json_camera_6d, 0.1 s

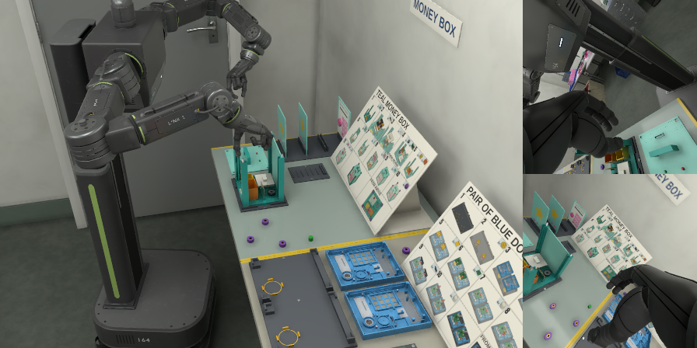R -25 -65 1444, 2 81 58, 90 -27 35, 61, tips 13 2 104, 20 77 105, 5 76 105, -9 34 55, -18 33 50. L -75 -267 1891, 14 95 27, 86 -25 44, 16, tips 12 -25 105, 20 -54 105, 6 -54 105, -8 -34 55, -18 -33 50. Base. Camera 1092, -2 -82 -58
{"right": {"position": [-0.025, -0.065, 1.444], "rotation": [-0.435, -0.516, 0.738, 0.900, -0.265, 0.345], "gripper": 0.061, "thumb": [0.013, 0.002, 0.104], "index": [0.020, 0.077, 0.105], "middle": [0.005, 0.076, 0.105], "ring": [-0.009, 0.034, 0.055], "little": [-0.018, 0.033, 0.050]}, "left": {"position": [-0.075, -0.267, 1.891], "rotation": [-0.485, -0.172, 0.858, 0.863, -0.251, 0.438], "gripper": 0.016, "thumb": [0.012, -0.025, 0.105], "index": [0.020, -0.054, 0.105], "middle": [0.006, -0.054, 0.105], "ring": [-0.008, -0.034, 0.055], "little": [-0.018, -0.033, 0.050]}, "base": [0.000, 0.000, 0.000]}

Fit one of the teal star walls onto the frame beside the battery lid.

{"right": {"position": [-0.025, -0.065, 1.444], "rotation": [-0.435, -0.515, 0.739, 0.900, -0.266, 0.345], "gripper": 0.061, "thumb": [0.013, 0.002, 0.105], "index": [0.020, 0.076, 0.105], "middle": [0.005, 0.076, 0.105], "ring": [-0.009, 0.034, 0.055], "little": [-0.018, 0.033, 0.051]}, "left": {"position": [-0.067, -0.266, 1.891], "rotation": [-0.625, -0.133, 0.770, 0.751, -0.371, 0.546], "gripper": 0.019, "thumb": [0.012, -0.024, 0.105], "index": [0.020, -0.055, 0.105], "middle": [0.005, -0.055, 0.105], "ring": [-0.008, -0.034, 0.055], "little": [-0.018, -0.033, 0.050]}, "base": [0.000, 0.000, 0.000]}
